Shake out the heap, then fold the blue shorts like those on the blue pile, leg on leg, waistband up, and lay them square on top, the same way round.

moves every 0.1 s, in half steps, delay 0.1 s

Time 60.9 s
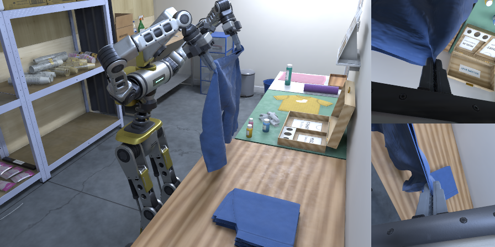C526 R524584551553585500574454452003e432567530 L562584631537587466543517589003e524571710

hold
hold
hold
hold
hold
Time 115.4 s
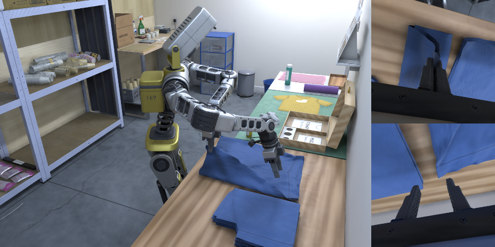C526 R592691523531594487543499590046e515613501 L524696583500600500542500591003e551627648

R545548497503500497500
R543552497503500497500
R539554496503500499500
R535554494503500499500
R532556493
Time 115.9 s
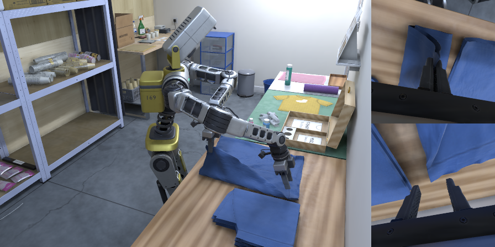C526 R604705522532594489543496590046e526619507 L524696583500600500542500591003e551627648

R525556493501500498500
R519554493
R512548495
R508542496
R503526499
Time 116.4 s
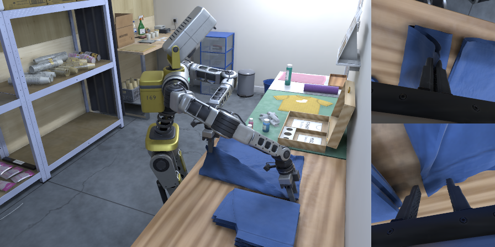C526 R608719521533594489543495590046e533627513 L524696583500600500542500591003e551627648

hold
R500500500
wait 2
R500502500
R500504500
R500504500
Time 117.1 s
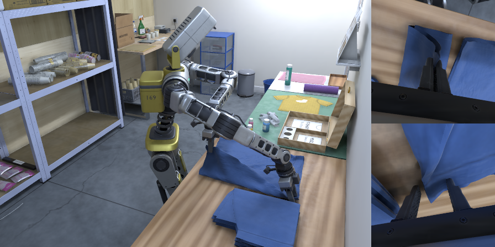C526 R609721521533594489543495590046e533627513 L524696583500600500542500591003e551627648

R500504500
R500506500
R500506500
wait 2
R500506500500500500460
R500506500500500500460
R499508497499500502490
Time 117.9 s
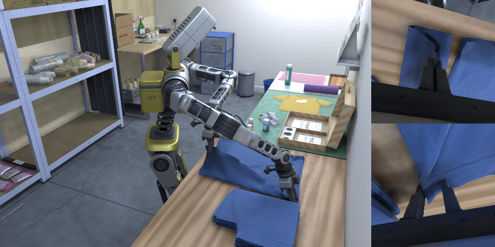C526 R609721521534593490542494590005e533628513 L524696583500600500542500591003e551627648

R497510497499500502495
R498508499
hold
hold
R497510497
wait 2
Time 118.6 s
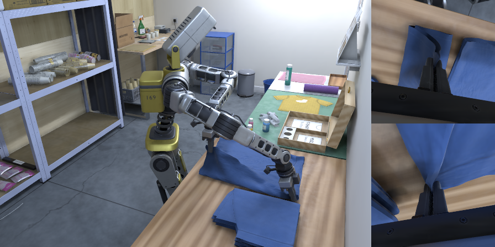C526 R609721521534594490542494590004e533628513 L524696583500600500542500591003e551627648

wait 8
R499488504 L501488504
R503468509497500501500 L499474508
R508452515 L501468511
R509450519 L500468513
R510452522 L498468512
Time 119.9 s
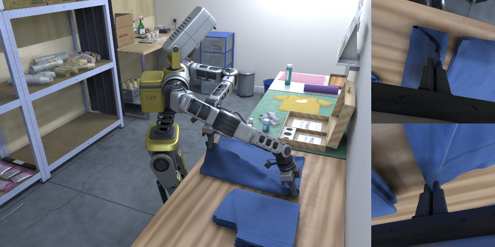C526 R611711525534594489542495590004e533623512 L524688586500600500542500591003e553624651

R511454525498500499500 L500468515
R512454527 L501468515
R513456531 L500466515
R516458536 L501464517
R518460541499502497500 L503464518500502500500
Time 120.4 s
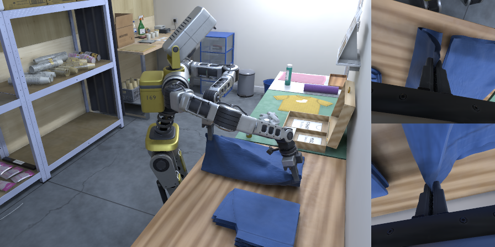C526 R614698534534593488543496590004e535618513 L524679590500600500542500591003e555619655

R521464546499502496500 L502464521
R524466552502500494500 L503462524
R524470556502500494500 L505462525
R525472560500500494500e530486532 L506464527
R526476563500500494500e532486537 L509468532
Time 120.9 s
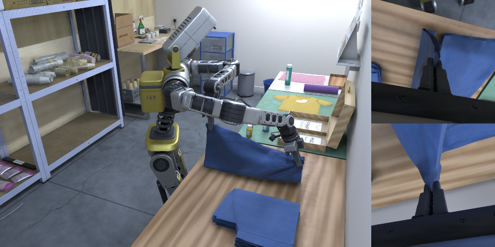C526 R621690549539591488543494590004e541615520 L525669597500600500543500590003e556614661

R528480563502500494500 L509472537
R528486563502500494500 L511478539
R527490561502500494500 L516484543e505486544
R524496558 L518492550
R522502555501500496500 L521500553
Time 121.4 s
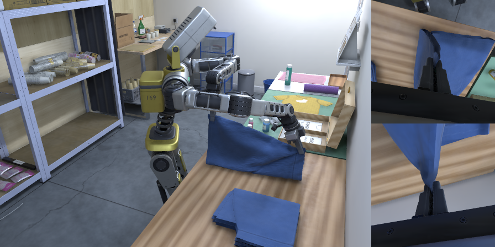C526 R627687564542590489543491590004e548614531 L529664608500600500543500590003e558611674

R521506553503500497500 L524508556
R522508549503500497500 L526516558
R520514544 L525522560
R516518541501500496500 L526528563
R517520539 L527532561
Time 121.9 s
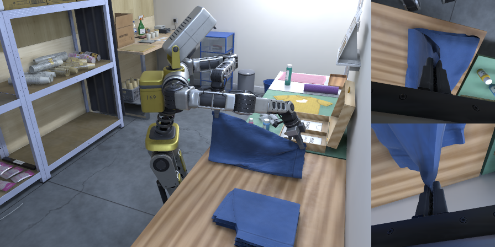C526 R633690578545589491542488590004e554617542 L536669624500600500543500590003e557615693

R516522536503500497500 L526536558
R514524534503500497500 L524540556
R514524530 L523544553
R512524529501500498500 L522544549
R511524526503500499500 L520544544
